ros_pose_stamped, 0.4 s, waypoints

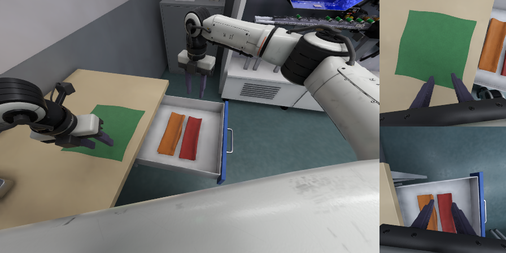R 581 -116 917, -1 -1 -100, -60 -80 1, 50. L 393 262 904, 20 6 -98, 3 -100 -6, 50. Base. Head -10 56. Camera 140 -12 1310, 55 -10 -83, -17 -98 0
right_pose: {position: {x: 0.5811, y: -0.1161, z: 0.9167}, orientation: {x: 0.948, y: -0.318, z: -0.002, w: 0.005}}
right_gripper: {position: 0.0505}
left_pose: {position: {x: 0.3927, y: 0.2621, z: 0.9042}, orientation: {x: -0.994, y: -0.010, z: -0.100, w: 0.030}}
left_gripper: {position: 0.0498}
base: {forward: 0.0000, left: 0.0000, turn_left: 0.000}
head: {pan: -0.176, tilt: 0.976}

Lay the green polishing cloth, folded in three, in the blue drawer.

right_pose: {position: {x: 0.6064, y: -0.0903, z: 0.9217}, orientation: {x: 0.914, y: -0.406, z: -0.003, w: 0.006}}
left_pose: {position: {x: 0.3823, y: 0.2847, z: 0.9186}, orientation: {x: -0.982, y: 0.188, z: 0.005, w: 0.000}}
base: {forward: 0.0000, left: 0.0000, turn_left: 0.002}
head: {pan: -0.176, tilt: 0.974}
